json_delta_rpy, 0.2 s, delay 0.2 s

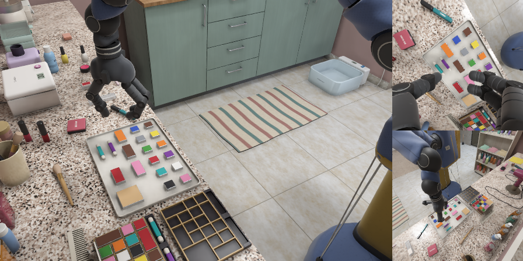R 635 -713 148, 0 0 -100, -60 80 0, 55, tips 0 -47 175, 15 31 161, -15 31 161. Base. Camera 967 -55 667, -53 -56 -64, -73 68 0

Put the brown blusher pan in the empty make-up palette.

{"arm": {"position": {"x": 0.9, "y": 1.6, "z": -16.6}, "rotation": {"roll": 0.0, "pitch": 0.2, "yaw": 5.4}, "grip": 0.22, "thumb": {"thumb_x": 0.0, "thumb_y": 3.9, "thumb_z": 0.0}}}
